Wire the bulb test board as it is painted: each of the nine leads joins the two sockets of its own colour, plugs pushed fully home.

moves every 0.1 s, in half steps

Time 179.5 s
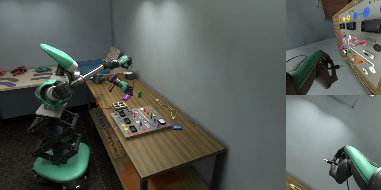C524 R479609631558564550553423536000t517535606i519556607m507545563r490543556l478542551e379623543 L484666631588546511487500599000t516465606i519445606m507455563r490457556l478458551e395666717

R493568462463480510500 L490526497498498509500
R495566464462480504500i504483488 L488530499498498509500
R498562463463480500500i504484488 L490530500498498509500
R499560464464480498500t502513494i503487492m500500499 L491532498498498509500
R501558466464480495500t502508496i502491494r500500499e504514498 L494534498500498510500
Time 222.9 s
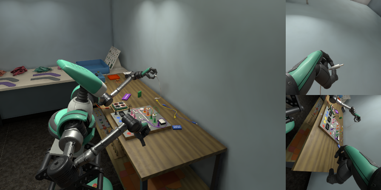C524 R504665471542591501496500600025t517519607i516574608m506543574r490540567l479539560e424651404 L534640669587534463462592495001t518465606i519444608m506455562r490457556l478458550e424687646

L498470503500500493500
L499472502501500496500
L499470502
L499470502
L497470500
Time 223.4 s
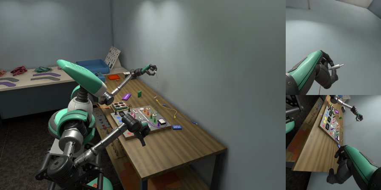C524 R504665471542591501496500600025t517519607i516574608m506543574r490540567l479539560e424650404 L534633670588530464466594496001t518465606i519444608m506455562r490457556l478457550e427684646

L498472499
L500470500
L499470502
L499472502
L498472499
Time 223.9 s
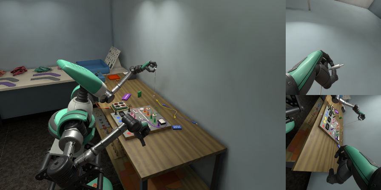C524 R504665471542591501496500600025t517519607i516574608m506543574r490540567l479539560e424650404 L533625670588531464466594496001t518465606i519444608m506455562r490457556l478457550e428680648

L498470499
L500470500
L499468502
L500464500
L499456502498498499500e504472508
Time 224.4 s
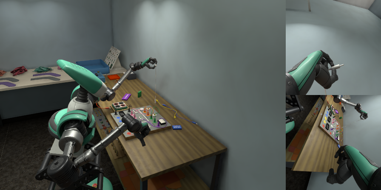C524 R504665471542591501496500600025t517519607i516574608m506543574r490540567l479539560e424650404 L533617670588531464466594496001t518465606i519444608m506455562r490457556l478457550e430675649

L499436502e508458509
L497414500e517442508
L499398494i502508495m500500501l500501501
L501390486t501489495i502510494
R503500512 L502392474t501487493i502512492
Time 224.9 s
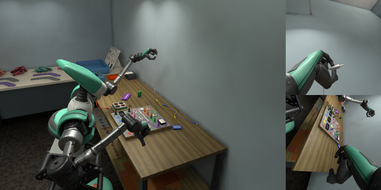C524 R504665471542591501496500600025t517519607i516574608m506543574r490540567l479539560e423650404 L534598669588530464466594495001t518465606i519444608m506455562r490457556l478458551e435660650

R508498529 L503398462t502485492i503513491
R514496555501500496500 L505418454t502484491i503515490
R519496577500498490500 L507440448t502482489i502517488
R523496595501498486500 L509466439t502484491i503514490
R526494605502498481500 L510486430t501489495i502510494m500500499r500500499l500499499
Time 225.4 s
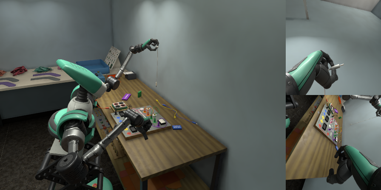C524 R508664486547588502495501600025t517519607i516574608m506543574r490540567l479539560e434647406 L535576656588530464466594496000t518465606i519444608m506455563r490457556l478458551e440650647

R527492610502498477500 L513500417t501492497i501508496e494520505
R527492613502496477500 L512500404t502491496i502509495e494516505
R529494612502496477500e579478542 L514500395t502488494i503511493l501500500
R529492612502496477500e577474548 L514498388t502486492i503512492r500500501
R529492612502496477500e576476555 L517500385t502484491i503514491m500500501
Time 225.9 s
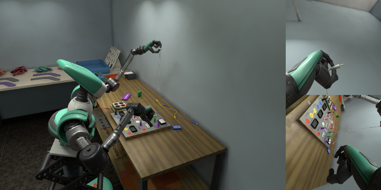C524 R516662515563578504492501600025t517519607i516574608m506543574r490540567l479539560e454642416 L538576631588530464466594495001t518465606i519444608m506455562r490457555l478458550e439653648

R529494612502496477500 L517500385t502483490i504516489
R529494612504498475500 L515498386t502482489i504517488
R529494612505498476500 L513500387
R529494612504496478500e563488583 L513498390i504516489
R529494612502496477500e557486588 L512498394t502487493i503513492m500500499r500500499
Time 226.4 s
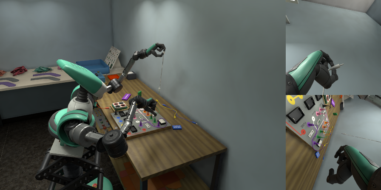C524 R524661544576564508490500599025t517519607i516574608m506543574r490540567l479539560e473638435 L542576602588530464466594496000t518465606i519444608m506455563r490457556l478458550e447654642

R529492612504498475500 L512498404t501489495i502510494
R530494610504498475500 L512500414t501492496i502508495
R528494606503498480500 L510498427
R527494598502498484500 L507498438
R521494578501498488500 L505498446
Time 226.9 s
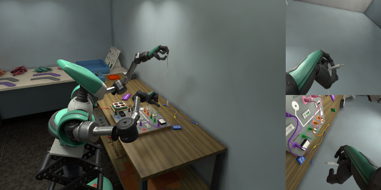C524 R532659571586550510488501599025t517519607i516574608m506543574r490540567l479539560e484638459 L545576581588530464466594496001t518465606i520444608m506455562r490457555l478458550e457653632

R517496558 L504500451
R512498531502500497500 L504500461
R504498511 L503500470
R500498500501500498500e498494499 L503498482
L500498493
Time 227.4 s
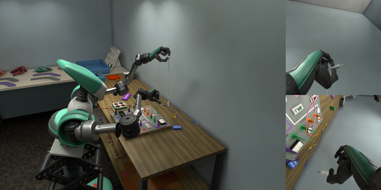C524 R534658579587547511487500599025t517519607i516574608m506543574r490540567l479539560e485638467 L546576571588530464466594496001t518465606i520444608m506455562r490457555l478458550e461653627

hold
hold
hold
R501500498
hold
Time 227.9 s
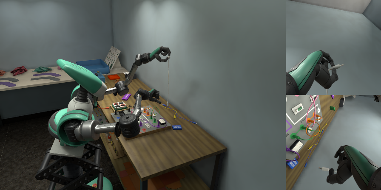C524 R534658579588547511487500599025t517519607i516574608m506543574r490540567l479539560e485638467 L546576571588530464466594496001t518465606i520444608m506455562r490457555l478458550e461653627

hold
hold
hold
hold
hold
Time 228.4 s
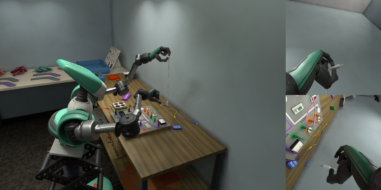C524 R534658579588547511487500599025t517519607i516574608m506543574r490540567l479539560e485638467 L546576571588530464466594496001t518465606i520444608m506455562r490457555l478458550e461653627

hold
hold
hold
hold
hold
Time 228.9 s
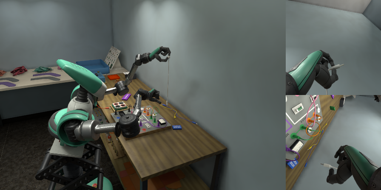C524 R534658579588547511487500599025t517519607i516574608m506543574r490540567l479539560e485638467 L546576571588530464466594496001t518465606i520444608m506455562r490457555l478458550e461653627

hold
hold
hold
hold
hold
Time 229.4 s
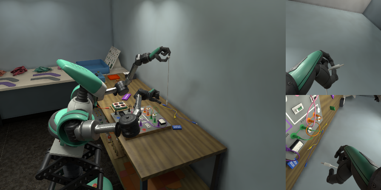C524 R534658579588547511487500599025t517519607i516574608m506543574r490540567l479539560e485638467 L546576571588530464466594496001t518465606i520444608m506455562r490457555l478458550e461653627

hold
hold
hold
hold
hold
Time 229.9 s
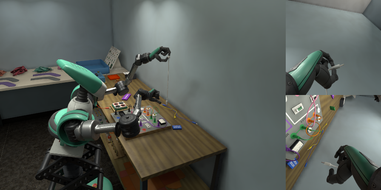C524 R534658579588547511487500599025t517519607i516574608m506543574r490540567l479539560e485638467 L546576571588530464466594496001t518465606i520444608m506455562r490457555l478458550e461653627

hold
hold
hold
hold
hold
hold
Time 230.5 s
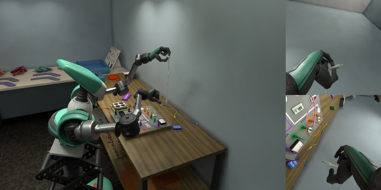C524 R534658579588547511487500599025t517519607i516574608m506543574r490540567l479539560e485638467 L546576571588530464466594496001t518465606i520444608m506455562r490457555l478458550e461653627

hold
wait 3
R514506508t500504500i500495500
R531512516
R548520523t500504500i500495500
R558520526i500496500 L500500500
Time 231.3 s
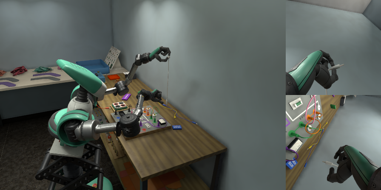C524 R540661582588547511488500599019t517523607i517569608m506543574r490540567l479539560e486639470 L546576571588530464466594496001t518465606i520444608m506455562r490457555l478458550e461653627

R556514522t500503500
R545506514i500498500 Lt502492496m500500501r499500500
R524500505t501500500
Rt501501499i501497499m500500499r500500499l500500499
Rt500501500i500500499m500501500l500501500
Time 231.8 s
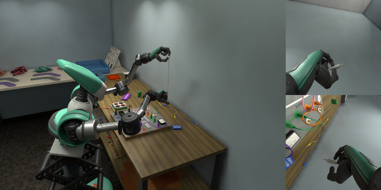C524 R549663585588547511487500599014t517525606i517566608m506543574r490540566l479539559e487641476 L546576571588530464466594496001t519465606i520444608m506455563r489457555l478458550e461653627

Rt500502499i500498499m500501500
Rt500501500i500501500m500500501l500500501
hold
Rt500504501i500496501
hold
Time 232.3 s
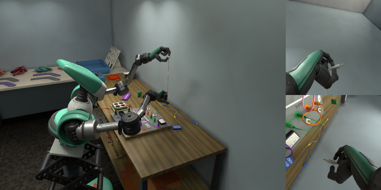C524 R549663585588547511487500599009t517529607i518564608m506544575r490540566l479539560e487641476 L546576571588530464466594496001t519465606i520444608m506455563r489457555l478458550e461653627

Rt500504500i500495500
Rt500503500i501495500
Ri501495500
Rt500502500i500495500
Ri500497500
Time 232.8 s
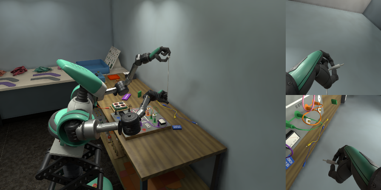C524 R549663585588547511487500599003t517533607i518557609m506544575r490540566l479539560e487641476 L546576571588530464466594496001t519465606i520444608m506455563r489457555l478458550e461653627

Rt501505497i501494496m500500498r500500499l500500499
Rt502512492i503488491m500500497r500500497l501500497
Rt502517489i504484488m500500497
R500500500t502518490i504483489m500500497r500500497l501501497
Rm500500497r500500497
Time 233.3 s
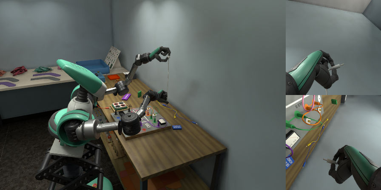C524 R549663585588547511487500599000t518535605i519556607m506544570r490540562l479540556e487641476 L546576571588530464466594496001t519465606i520444608m506455563r489457555l478458550e461653627

Rm500500497r500500497l501500498
Rm500500497r500500497l500500498
Rm500500497l500500498
R496498499m500500497r500501497l500500498 L496506502499502502500
R492500501 L490520507501502506500
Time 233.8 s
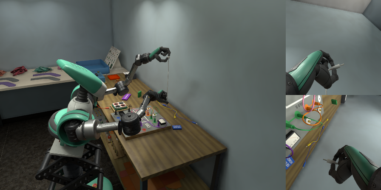C524 R549663585588547511487500599000t518536605i519556607m507544566r490540558l479540553e487641476 L546577572588531463465594496001t519465606i520444608m506455563r489457555l478458550e461653627

R486502502m500500497l500501498 L477538518503506510500
R479504502 L463552530506512515500
R472504504m500501498r500501499 L449560542510516520500t502491496i501509494e441512568
R466504505499498502500e499494494 L440564550515520524500t502489495i501511493
R461504506 L435564553521522526500t502487494i502512492
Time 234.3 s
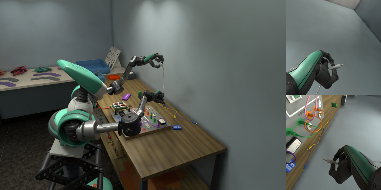C524 R542664586587547512486500599000t518536605i519556607m507545563r490541557l478541551e487641475 L534592581577547457452587508001t520466606i521444608m506455563r489457555l478458550e449657640

R456504505499498504500i504482489r499501499l500501499 L432558554524524525500t502485492i501514490
R451510506501498506500 L433556549526524522500t502483491i502515489
R451508506501496506500 L436552549528524519500t502482489i504516488
R450508507498496506500 L438548549530526517500t502482490
R448508506498498506500 L438546549530526513500
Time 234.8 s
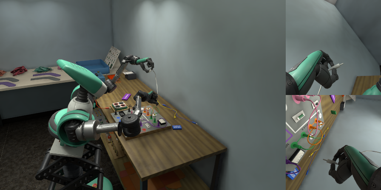C524 R530666588585551514484500599000t518535606i519556608m507545563r490542556l478542551e487641473 L517607594559569457443573538000t520465606i519444608m506455563r489457555l478458550e432658651

R445508506499498504500 L440544547531526508500
R445510506499498504500e499494502 L441542548532526507500
R448508506498496506500 L444538545532526504500
R447508508498496506500 L445538544532528501500
R448510506500498507500 L448538543532528497500
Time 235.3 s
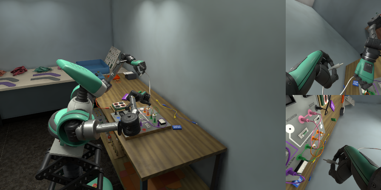C524 R516669589582555515481500598000t518535606i519556608m507545563r490542556l478542551e486641474 L502618606548581466454557568000t520465606i519444608m506455563r489457555l478458550e422659655

R447510508501498506500 L449538544532526494500
R447510508499496504500 L452538541530526493500
R447510508498496506500 L456540539529528492500
R451514506498498506500 L464544538528528489500
R451520506498498506500 L471550538527528488500
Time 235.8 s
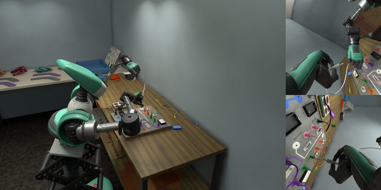C524 R504672591579559517479500598000t518535606i519556608m507545563r490542556l478542551e487642476 L492628616549583475474541587000t520465606i519444608m506455563r489457555l478458550e413661657

R459530504498496506500 L478554536525528486500
R472540504499496504500e501514508 L483556532522528484500
R484548501499498504500 L489560532522530481500
R492552501498498506500 L492562531522530481500
R497552500498496506500 L494562531520528480500
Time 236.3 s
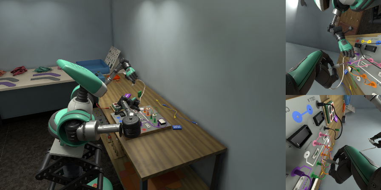C524 R497684592575563518476500597000t518535606i519556608m507545563r490542556l478542551e487647478 L488644626558579478506523597000t520465606i519444608m506455563r489457555l478458550e411670656

R500550500 L496562529518528479500
R501546498 L496560529516530479500e494538488
R500542500500500503500 L496560529514530478500e478520496
R500534500 L496556529511530478500e467508500
R498528499500500500500 L495550526510528480500t501484491i504515489e470504503
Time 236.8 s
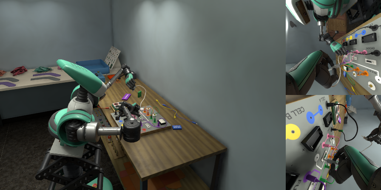C524 R497694592574565519475500597000t518535606i519556608m507545563r490542556l478542551e487653478 L488658633566570472531509595000t520465606i519444608m506455563r489457555l478458550e408679654

R498522499 L497540520509522482500t500486493i503514491e479502502
R498520499 L498532513507516488500t500491496i502510494m500500499e484502501
R500510500 L498518509503510492500t500493497i502508495e490498500
hold
R500500500
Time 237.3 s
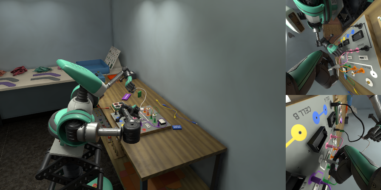C524 R497698592574564519475500597000t518535606i519556608m507545563r490542556l478542551e487656478 L487665636569564466543501590001t519465607i520444608m507455562r489457555l478458550e404679654

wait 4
R498498499
hold
hold
R500498500
hold
hold
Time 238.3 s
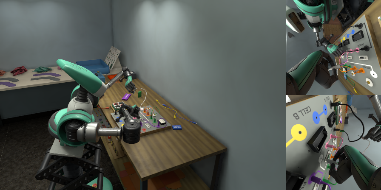C524 R497698592574564519475500597000t518535606i519556608m507545563r490542556l478542551e487656478 L487665636569564467543501590001t518465607i520444608m507455562r489457555l478458550e404679654

hold
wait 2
R498504499
R497508500
R497510500
R497508500
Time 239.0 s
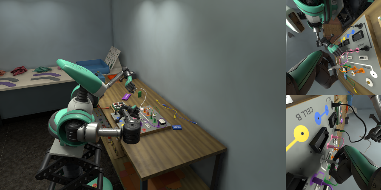C524 R496700592574564519475500597000t518535606i519556608m507545563r490542556l478542551e487657478 L487665636569564467543501590001t518466607i520444608m507455562r489457555l478458550e404679654

R498508499
R500510500
hold
hold
Lt502492496m500500501
